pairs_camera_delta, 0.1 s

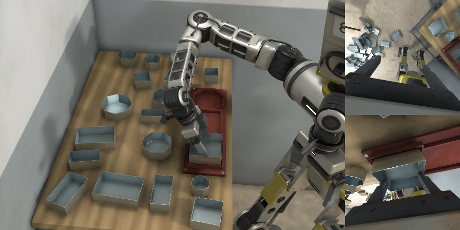R 107 93 1374, 47 68 56, 10 -67 73, 79. L 310 149 964, -1 73 68, -42 -62 66, 110. Base. Camera 1065, 1 -73 -68

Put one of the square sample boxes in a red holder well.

R: position x=+0 y=+7 z=+6 rotation rx=+0.0 ry=+0.0 rz=+0.1 grip=+10 | L: position x=+0 y=+0 z=+0
